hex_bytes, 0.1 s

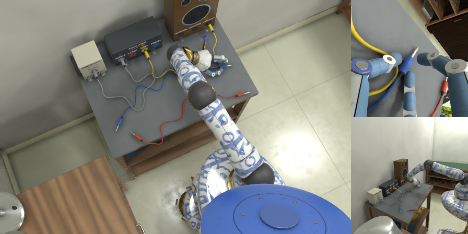R 209 1548 702, 80 59 9, 39 -40 -83, 26, tips 0 -21 147, 18 10 146, -18 11 147. Base. Camera 1570, 0 96 29, 100 0 0

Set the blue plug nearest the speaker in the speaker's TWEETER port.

800800800800800800D0A800800800800800800800800800800800800
